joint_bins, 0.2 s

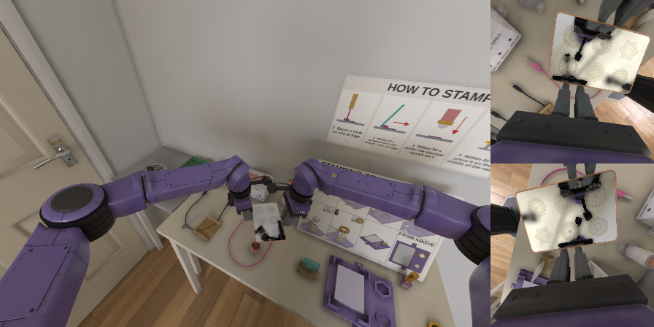R joints 98 45 77 100 76 88 -69, 509 -144 922, -2 18 -98, 100 9 -1, 14. L joints 96 18 79 83 76 85 -46, 532 -13 922, 2 -18 -98, -100 -9 0, 14. Torso joints 736. Base. Camera 136 -1 1464, 78 -1 -62, -1 -100 0

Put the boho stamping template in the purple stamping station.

128 128 128 128 128 128 128 38 128 128 128 128 128 128 128 38 128 127 128 124
